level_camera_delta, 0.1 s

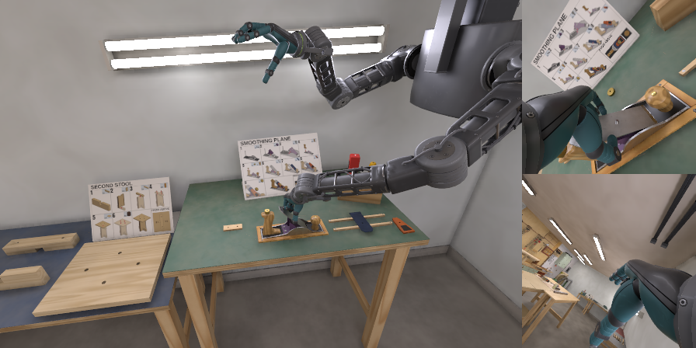R -19 29 665, -70 57 -43, -49 -82 -30, 96, tips 15 -12 123, 21 106 124, 4 106 125, -13 107 122. L 89 607 751, -21 98 -6, 12 -4 -99, 28, tips 17 -18 107, 16 -76 108, 6 -45 63, -10 -43 56. Base. Camera 680, -3 47 88, 100 5 0

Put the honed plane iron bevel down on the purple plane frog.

R500500500t500500500i500500500m500500500r500500500 L495505499500500500485t500491498i501508497m500500500r500500501
